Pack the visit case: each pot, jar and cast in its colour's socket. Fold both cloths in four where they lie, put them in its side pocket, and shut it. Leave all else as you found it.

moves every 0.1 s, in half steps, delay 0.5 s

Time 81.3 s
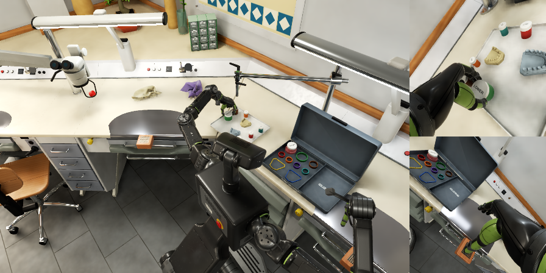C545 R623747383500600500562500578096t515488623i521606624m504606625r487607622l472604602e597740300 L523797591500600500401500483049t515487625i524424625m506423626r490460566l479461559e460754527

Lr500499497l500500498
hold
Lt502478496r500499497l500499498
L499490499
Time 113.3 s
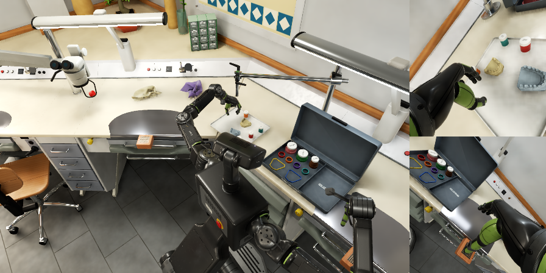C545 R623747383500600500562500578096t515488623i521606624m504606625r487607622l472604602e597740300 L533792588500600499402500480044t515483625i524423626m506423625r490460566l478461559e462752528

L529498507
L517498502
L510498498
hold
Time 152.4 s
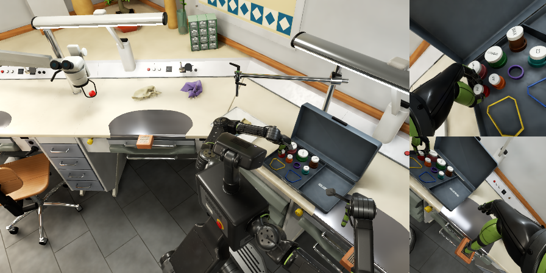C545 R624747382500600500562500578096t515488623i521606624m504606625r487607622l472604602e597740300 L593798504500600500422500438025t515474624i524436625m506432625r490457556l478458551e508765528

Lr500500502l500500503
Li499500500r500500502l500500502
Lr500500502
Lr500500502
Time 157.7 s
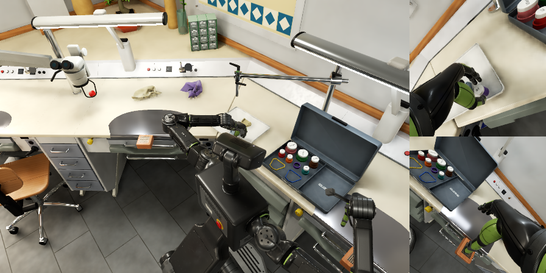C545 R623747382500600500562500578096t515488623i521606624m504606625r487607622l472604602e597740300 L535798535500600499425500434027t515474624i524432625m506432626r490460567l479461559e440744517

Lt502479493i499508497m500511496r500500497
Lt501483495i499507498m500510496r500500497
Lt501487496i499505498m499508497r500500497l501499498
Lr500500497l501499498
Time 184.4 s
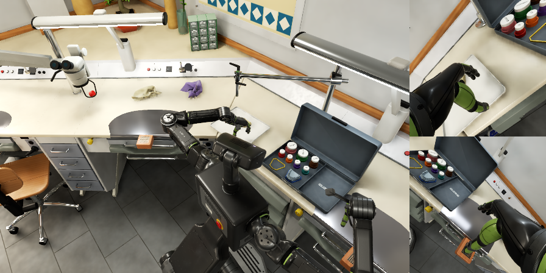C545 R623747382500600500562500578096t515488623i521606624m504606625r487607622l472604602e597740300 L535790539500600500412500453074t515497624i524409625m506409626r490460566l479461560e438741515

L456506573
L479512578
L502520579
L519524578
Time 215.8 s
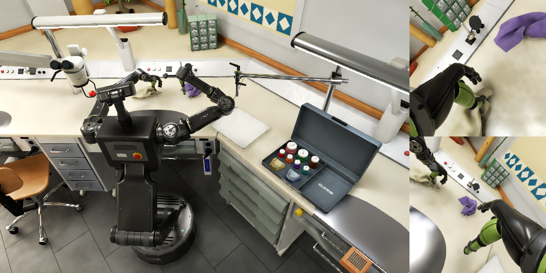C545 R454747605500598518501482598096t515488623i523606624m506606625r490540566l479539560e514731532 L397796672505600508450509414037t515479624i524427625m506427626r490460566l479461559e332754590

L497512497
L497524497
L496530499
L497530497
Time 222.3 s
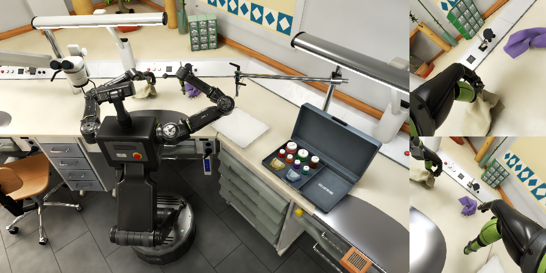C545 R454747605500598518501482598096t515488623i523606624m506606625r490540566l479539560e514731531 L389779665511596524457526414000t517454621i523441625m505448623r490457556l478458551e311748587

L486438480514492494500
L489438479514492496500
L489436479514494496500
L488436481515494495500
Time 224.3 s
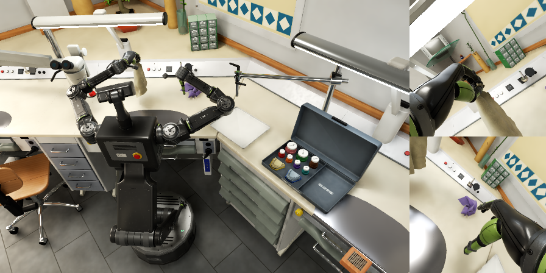C545 R454747605500598517501483598096t515488623i523606624m506606625r490540566l479539560e514731532 L379727651518575564480567428000t517454621i523441625m505448623r490457556l478458551e296734580

hold
hold
hold
hold
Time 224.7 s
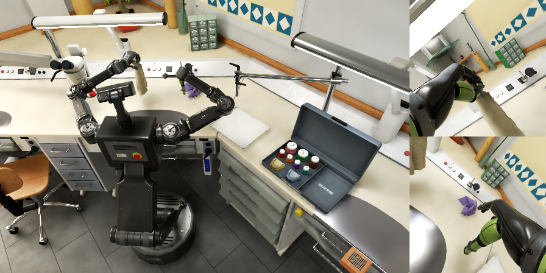C545 R454747605500598518501482598096t515488623i523606624m506606625r490540566l479539560e514731532 L379727651518575564480567428000t517454621i523441625m505448623r490457556l478458551e296734580

hold
hold
hold
hold
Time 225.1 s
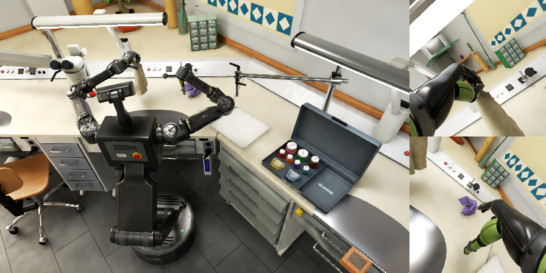C545 R454747605500598518501482598096t515488623i523606624m506606625r490540566l479539560e514731532 L379727651518575564480567428000t517454621i523441625m505448623r490457556l478458551e296734580

hold
hold
hold
hold
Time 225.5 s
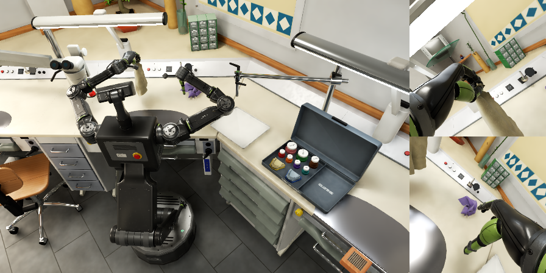C545 R454747605500598518501482598096t515488623i523606624m506606625r490540566l479539560e514731532 L379727651518575564480567428000t517454621i523441625m505448623r490457556l478458551e296734580

hold
hold
hold
R493504505500500506500t500501500i501499500m500499500 L498498496501502501500
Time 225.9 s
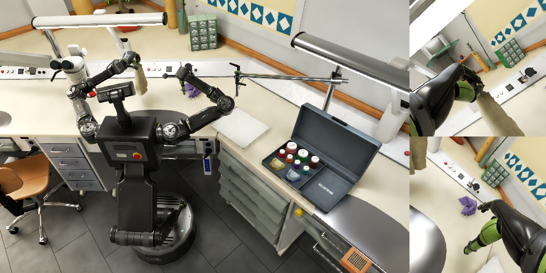C545 R454747605500598518501482598096t515488623i523606624m506606625r490540566l479539560e514731532 L379727651518575564480567428000t517454621i523441625m505448623r490457556l478458551e296734580

R485510514498500514500i500497501m501500500 L501500493500506500500
R479518524497500524500t500507502i500495502m500496501l500500499 L502502491499512501500
R474524533497500530500t500505501i500496501m500495500 L504504490499518501500
R471528536498500533500 L505504488497520500500
R470530537499498534500t500505501i500499500m500499500 L506504487496518502500
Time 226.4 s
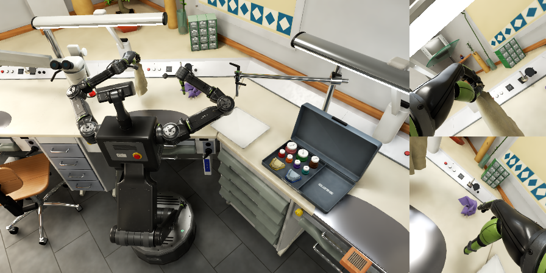C545 R453748606498598518501482598096t515488623i523605624m506606625r490540566l479539560e514732532 L379727651518574564480567428000t517454621i523441625m505448623r490457556l478458551e296734580

R469530534499498534500t500517502i500493501m500494500r500500498l501501498 L505502488496518502500
R472530534498500536500t500504501i500499500m500498500r501500500l501500500 L505502488497518500500
R471530536498500536500t500512501i500495501m500493500r500500499l500500499 L505502488499520501500
R468530536499500534500t500496498i500499499r500500501l500500501 L506504487497520503500
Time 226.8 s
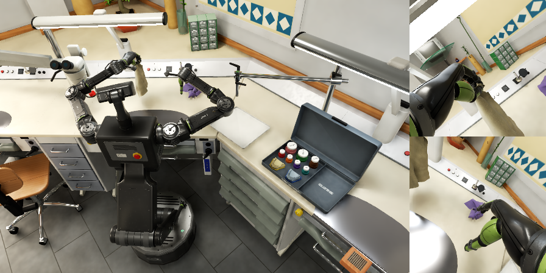C545 R447753612478596515504486599092t515494624i524600626m506601625r490540566l478539559e513735534 L380729649524576561471565430000t517454621i523441625m505448623r490457556l478458551e293736578

R468532536499500534500i500499499 L505504488496518502500e488498492
R469532534496500534500t500496499i500500499m500497500r500500501 L505504488497518500500
R471532536496500534500i500497500 L505502488499518501500
R469530534499500534500t500506500i500498500m500497499e490528520 L506504487497520503500
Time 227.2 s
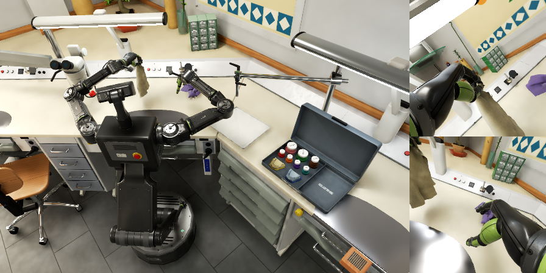C545 R440760620454588513506489599078t515504626i524596626m506597626r490540565l479539559e513741537 L382730647531577555461563433000t517454621i523441625m505448623r490457556l478458551e291737577

R469532534499500534500t500503500i500496500m500497500e487530521 L506504487496520502500
R468532536499500534500t500503500i500496500m500495500e483536525 L505502488496518502500
R468532536498500536500t500502500i500496500 L505502488497518500500
R469532534498500533500t500503500i500496500m500497500 L505506488497518500500
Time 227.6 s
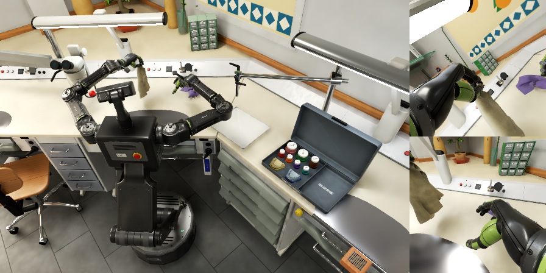C545 R433766628433573510508494599076t515502625i523594626m506592626r490540566l479539559e511748541 L384731645537579549451561438000t517454621i523441625m505448623r490457556l478458551e289736576

R477524525497500524500i500499500m500498500 L505504491499514501500
R487514515499500516500t500513499i500494500m500493499r500500498l500500498 L504500493499508501500
R493504505t500503500i500498500m500498500r499500500l501500500 L501498493499504501500
Rt500497500m500502500r500500501l500500501
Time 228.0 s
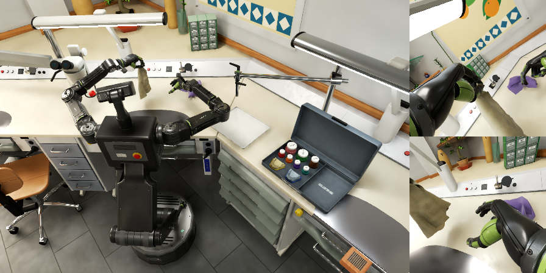C545 R425773637416554509509498600067t515506625i523589626m506587625r490540566l479539559e508755546 L386732642542581541442559444000t517454621i522441625m505448623r490457556l478458551e289737576

hold
hold
hold
hold
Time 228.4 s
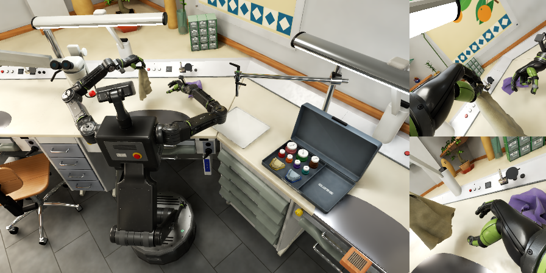C545 R421776641410543508509500600053t515515624i523584626m506582625r490540565l479539558e505761549 L386733641544582537437557447000t517454621i522441625m505448623r490457556l478458551e289738576

L501498499
R497498497
hold
hold
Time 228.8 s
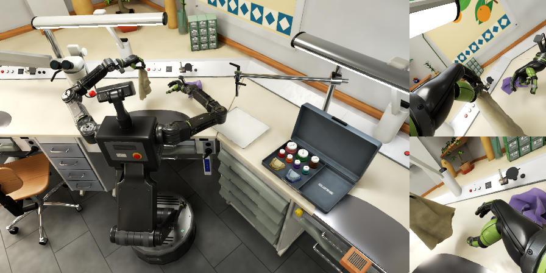C545 R421776641410543508509500600062t515508625i523585626m506586625r490540566l478539560e505761549 L386733641544582537437557447000t517454621i522441625m505448623r490457556l478458551e289738576

hold
hold
hold
hold
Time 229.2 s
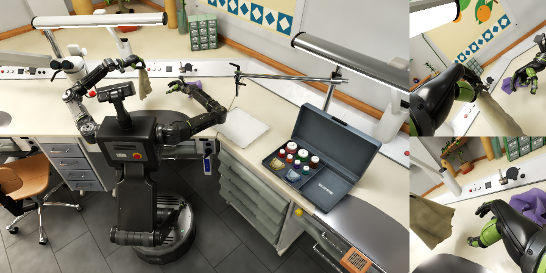C545 R421776641410543508509500600062t515508625i523585626m506586625r490540566l478539560e505761549 L387733641544582537437557447000t517454621i522441625m505448623r490457556l478458551e289738576

hold
hold
hold
hold
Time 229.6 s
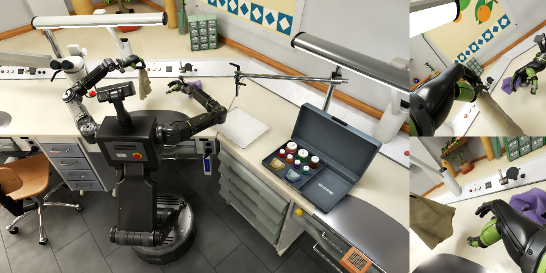C545 R421776641410543508509500600062t515508625i523585626m506586625r490540566l478539560e505761549 L387733641544582537437557447000t517454621i522441625m505448623r490457556l478458551e289738576

hold
hold
hold
hold
hold
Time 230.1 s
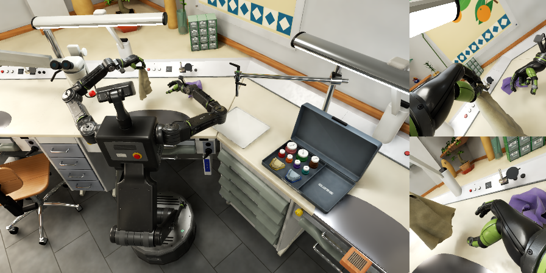C545 R421776641410543508509500600062t515508625i523585626m506586625r490540566l478539560e505761549 L387733641544582537437557447000t517454621i522441625m505448623r490457556l478458551e289738576

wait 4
R494496497500496500500t500501500m500499500 L501498496
R491494498500490500500t500506500i500497500m500497500r500500498l501500499 L501498493
R484494499500482500500t500503500i500499500m500498500r500500499l501500500 L502498489500502500500
R480492498500476500500t500511499i500494499m500494499r500500498l500500498 L502498486
R476492497500472500500t500503500i500498500m500498500r500500501l500499500 L502498486500502500500
R477490498500472500500t500509499i500495500m500495500r500501498l500500498 L502498486500502500500
R477490498500472500500t500496500i500501500m500500501r500500501l500500501 L505496486
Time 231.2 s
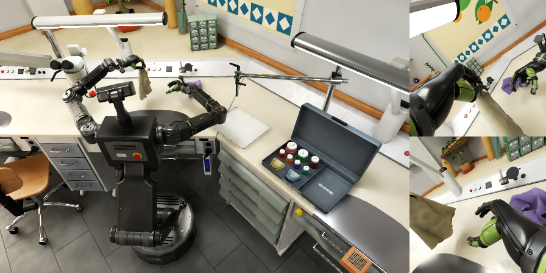C545 R420776641410543506507500600062t515509625i523585626m506585625r490540566l478539560e504762550 L387733641544582537437557447000t517454621i522441625m505448623r490457556l478458551e289738576

R476490497500474500500t500498500i500499500 L505496486500502500500
R476492497500474500500t500496500m501500500 L505498486500504500500
R476490497500472500500t500501500i501500500m500499500 L502498486
R476490497500472500500t500505500i500498500m500497500r500500499l501500499 L502498486500502500500
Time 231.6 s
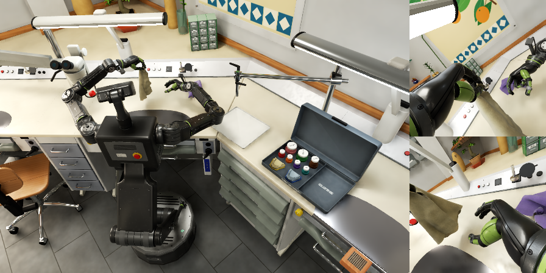C545 R416775640410543489488500599049t515516624i523580625m506581625r490540565l479539559e498767555 L387733638544582536436557448000t517454621i522441625m505448623r490457556l478458551e288738576

R476490497500474500500t500502500i500497500m500497500r500500501l501500500 L503498484
R476492497500474500500t500506500i499496500m500497500r500500499 L505498486500502500500
R479490497500474500500t500499500i500499500m500499500r500500501l500500501 L505498486
R481492497500480500500t500499500 L502498489500502500500
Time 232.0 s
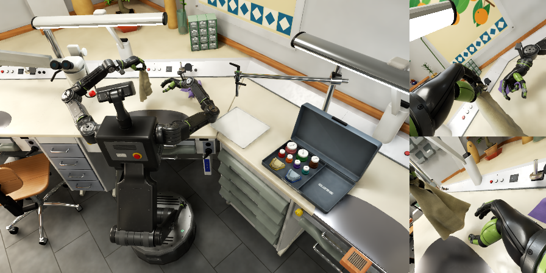C545 R411773639414543471468500595050t515515624i523579625m506580625r490540566l478539559e490768562 L388733636545582535436557449000t517454621i522441625m505448623r490457556l478458551e288738575

R488494495500488500500 L502498491
R496496496500494500500
Ri500499500
hold
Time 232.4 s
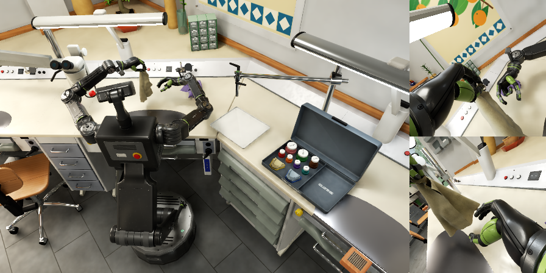C545 R407772638422542455450500587042t515520624i523576625m506576625r490540565l479539559e479766569 L389733633546582535435557450000t517454621i522441625m505448623r490457556l478458551e288738575

hold
hold
hold
hold
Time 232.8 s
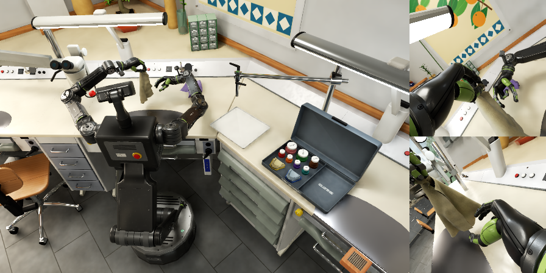C545 R405771638426542448443500582044t515518624i524577625m506576625r490540566l479539560e476765572 L389733632546582534435557450000t517454621i522441625m505448623r490457556l478458551e287738575

R501500499
hold
L500498497
hold
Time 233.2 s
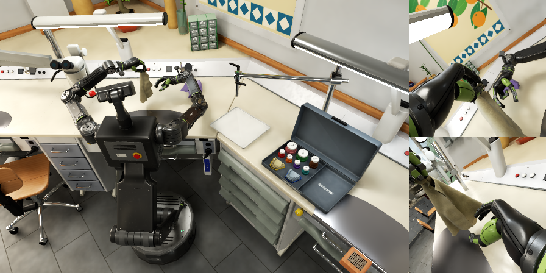C545 R405771638426542448443500582043t515518624i524576625m506576625r490540566l479539560e476765572 L390733632546582534435557450000t517454621i522441625m505448623r490457556l478458551e288738575

hold
hold
hold
hold
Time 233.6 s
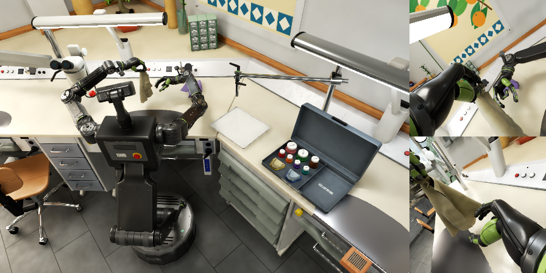C545 R405771638426542448443500582043t515518624i524576625m506576625r490540566l479539560e476765572 L390733632546582534435557450000t517454621i522441625m505448623r490457556l478458551e287738575

hold
hold
hold
hold
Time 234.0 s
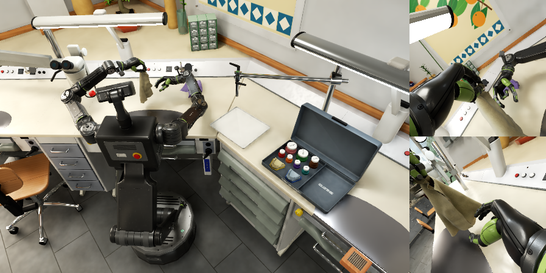C545 R405771638426542448443500582043t515518624i524576625m506576625r490540566l479539560e476765572 L389733632546582534435557450000t517454621i522441625m505448623r490457556l478458551e287738575

hold
hold
hold
hold
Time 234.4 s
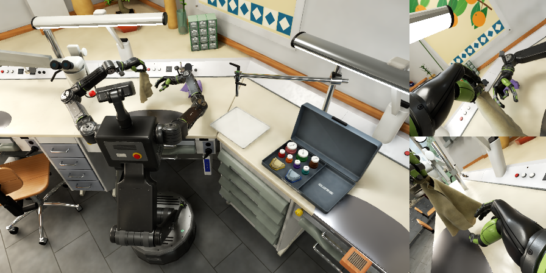C545 R405771638426542448443500582043t515518624i524576625m506576625r490540566l479539560e476765572 L389733632546582534435557450000t517454621i523441625m505448623r490457556l478458551e287738575

hold
hold
hold
hold
hold
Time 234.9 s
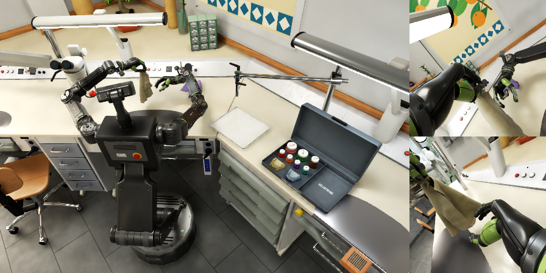C545 R405771638426542448443500582043t515518624i524576625m506576625r490540566l479539560e476765572 L389733632546582534435557450000t517454621i523441625m505448623r490457556l478458551e287738575

hold
hold
hold
hold
hold
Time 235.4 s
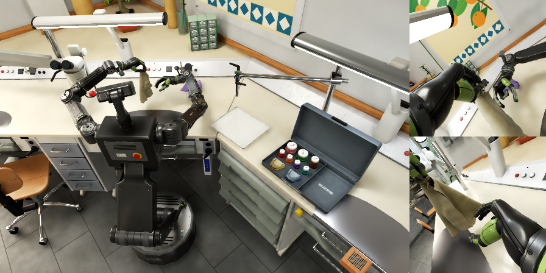C545 R405771638426542448443500582043t515518624i524576625m506576625r490540566l479539560e476765572 L389733632546582534435557450000t517454621i523441625m505448623r490457556l478458551e287738575

hold
hold
hold
hold
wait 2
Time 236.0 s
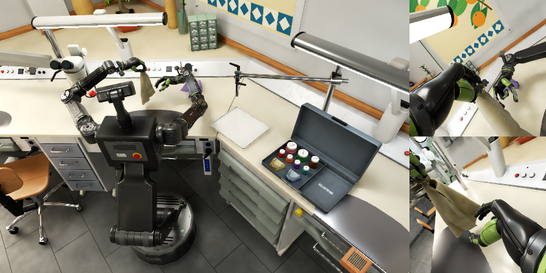C545 R405771638426542448443500582043t515518624i524576625m506576625r490540566l479539560e476765572 L389733632546582534435557450000t517454621i523441625m505448623r490457556l478458551e287738575

hold
hold
hold
hold
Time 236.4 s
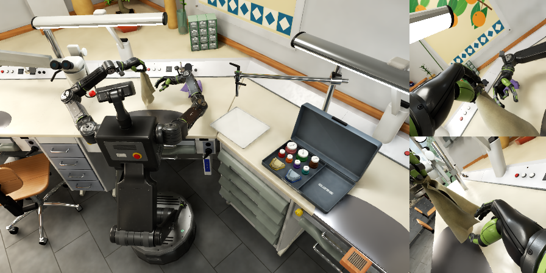C545 R405771638426542448443500582043t515518624i524576625m506576625r490540566l479539560e476765572 L389733632546582534435557450000t517454621i523441625m505448623r490457556l478458551e287738575

hold
hold
hold
hold
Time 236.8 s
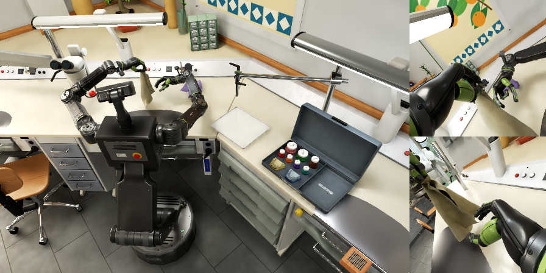C545 R405771638426542448443500582043t515518624i524576625m506576625r490540566l479539560e476765572 L389733632546582534435557450000t517454621i523441625m505448623r490457556l478458551e287738575

hold
hold
hold
hold
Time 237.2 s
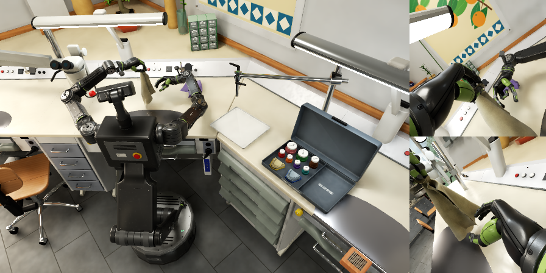C545 R405771638426542448443500582043t515518624i524576625m506576625r490540566l479539560e476765572 L389733632546582534435557450000t517454621i523441625m505448623r490457556l478458551e287738575

hold
hold
hold
hold
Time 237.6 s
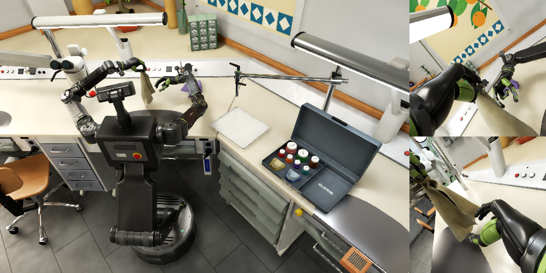C545 R405771638426542448443500582043t515518624i524576625m506576625r490540566l479539560e476765572 L389733632546582534435557450000t517454621i523441625m505448623r490457556l478458551e287738575

hold
hold
hold
hold
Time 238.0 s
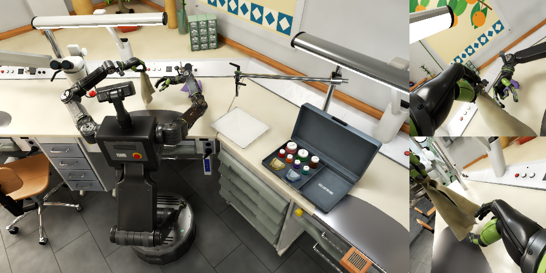C545 R405771638426542448443500582043t515518624i524576625m506576625r490540566l479539560e476765572 L389733632546582534435557450000t517454621i523441625m505448623r490457556l478458551e287738575

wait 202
Lm500511494
hold
hold
hold
hold
hold
hold
hold
hold
hold
hold
hold
hold
hold
hold
hold
L499498499497500497500
L499496499493496493500
L494496500485494490500
L494496500481492486500e496498496
Re501490501 L493498502479490484500
L494496500479490484500
R503496497 L494496500478490483500
L494498500476490484500
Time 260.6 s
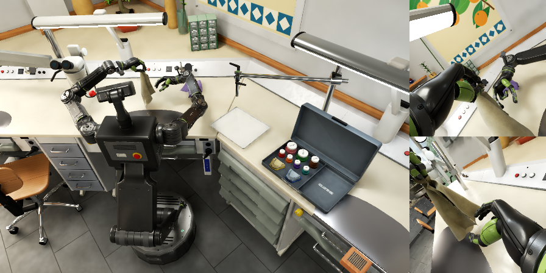C545 R405771638426542448443500582043t515518624i524576625m506576625r490540566l479539560e476765572 L389733632549582530438557446000t517454621i523441625m505448623r490457556l478458551e287739575

L493498502478490486500
L492498500479490484500
L493498499479490484500
L494498500478492483500
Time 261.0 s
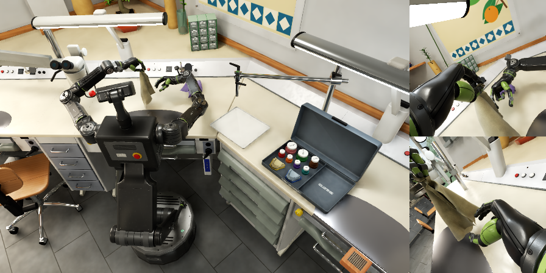C545 R405771638426542448443500582043t515518624i524576625m506576625r490540566l479539560e476764572 L388733633557580521450554432000t517454621i523441625m505448623r490457556l478458551e286739574

L494498500476492484500
L493498502478490486500
L493498502479490484500
L493498499479490484500
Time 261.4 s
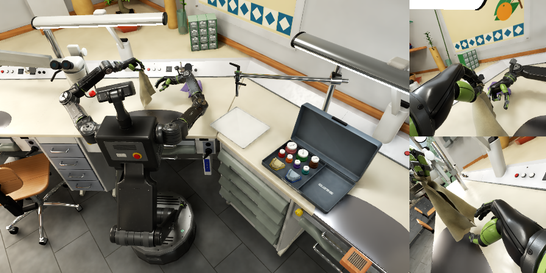C545 R405771638426542448443500582043t515518624i524576625m506576625r490540566l479539560e476764572 L387733633565575513461547421000t517454621i523441625m505448623r490457556l478458551e285740573

L493500499479490484500
L494500500479490484500
L494498500476490484500
L494498500476492484500
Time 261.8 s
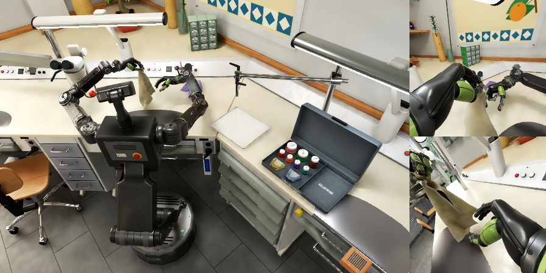C545 R405771638426542448443500582043t515518624i524576625m506576625r490540566l479539560e476764572 L385732633573569505472537411000t518454621i523441625m505448623r490457556l478458551e284741573

L494498500479492484500
L494498500481490486500
L497498497484492488500
L498498496490496493500
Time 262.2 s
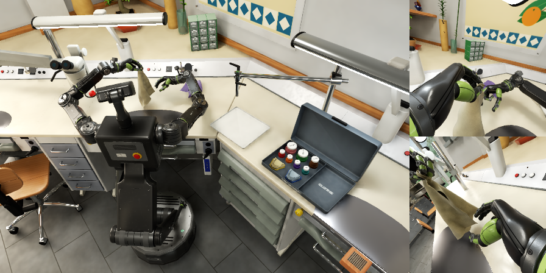C545 R405771638426542448443500582043t515518624i524576625m506576625r490540566l479539560e476764572 L384732634580560500483524404000t518453621i523441625m505448623r490457556l478458551e283742572

L500498497
L501498499499500499500
hold
hold
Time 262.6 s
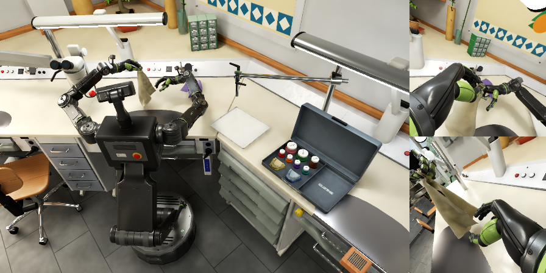C545 R405771638426542448443500582043t515518624i524576625m506576625r490540566l479539560e476764572 L383732634586551497491511401000t518453621i523441625m505448623r490457556l478458551e282743571

hold
hold
hold
L501496496
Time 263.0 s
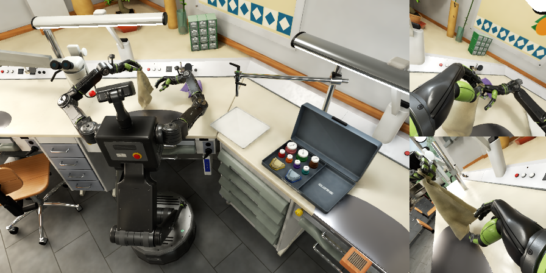C545 R405771638426542448443500582043t515518624i524576625m506576625r490540566l479539560e476764572 L383732634587550497491508401000t518453621i523441625m505448623r490457556l478458551e282744571

hold
hold
hold
hold
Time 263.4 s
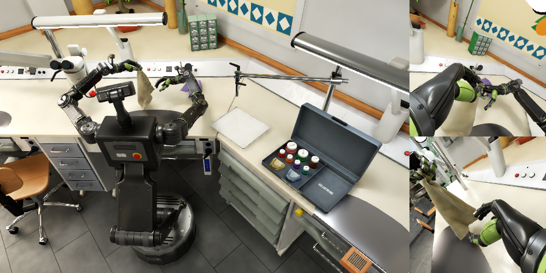C545 R405771638426542448443500582043t515518624i524576625m506576625r490540566l479539560e476764572 L383732634587550497491509401000t518453621i523441625m505448623r490457556l478458551e282744571

hold
hold
hold
hold
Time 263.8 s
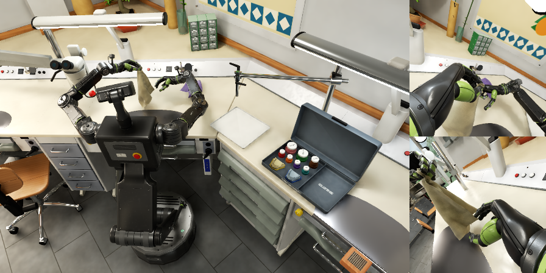C545 R405771638426542448443500582043t515518624i524576625m506576625r490540566l479539560e476764572 L383732634587550497491509401000t518453621i523441625m505448623r490457556l478458551e282744571

hold
hold
hold
hold
